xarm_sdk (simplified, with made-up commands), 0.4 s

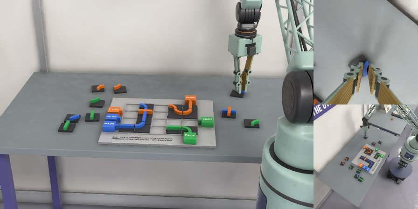R 134 -784 36, 0 0 -100, -87 -49 0, 16. Base. Camera 355 1166 926, 7 -89 -45, -100 -8 0
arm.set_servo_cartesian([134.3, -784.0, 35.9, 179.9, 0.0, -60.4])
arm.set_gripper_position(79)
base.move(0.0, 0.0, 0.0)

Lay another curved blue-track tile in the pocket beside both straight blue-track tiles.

arm.set_servo_cartesian([165.2, -764.0, 85.3, 179.9, 0.1, -52.6])
arm.set_gripper_position(0)
